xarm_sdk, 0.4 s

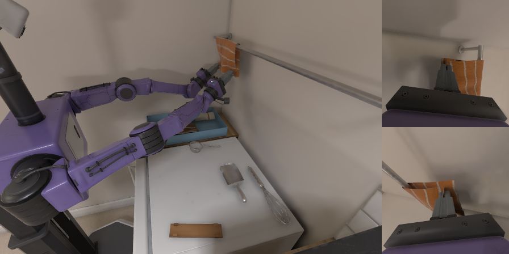R 820 30 376, 86 17 49, 48 9 -87, 2. L 864 209 360, 86 9 50, -49 -5 87, 2. Base. Camera 283 -628 644, 36 74 -57, 89 -45 -2
right.set_servo_cartesian([819.7, 29.8, 376.2, -60.6, -0.1, -79.1])
right.set_gripper_position(18)
left.set_servo_cartesian([864.4, 208.9, 360.2, 60.3, 0.2, 96.0])
left.set_gripper_position(17)
base.move(0.0, 0.0, 0.0)

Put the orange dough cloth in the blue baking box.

right.set_servo_cartesian([780.3, 31.4, 381.4, -67.5, 0.1, -71.0])
left.set_servo_cartesian([823.4, 213.5, 379.3, 67.2, 0.3, 99.2])
left.set_gripper_position(4)
